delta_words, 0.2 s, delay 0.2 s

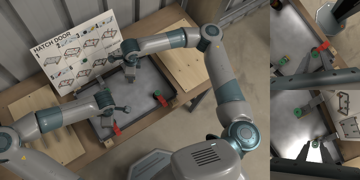R -19 1093 509, 0 100 -1, 5 1 100, 41. L -111 1078 281, 1 100 0, 4 0 -100, 41. Base. Camera 1169, 0 93 37, 100 0 0

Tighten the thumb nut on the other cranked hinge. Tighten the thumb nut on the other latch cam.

R right 0 ccw 7 close 40 L right 1 ccw 7 close 40 B500500500
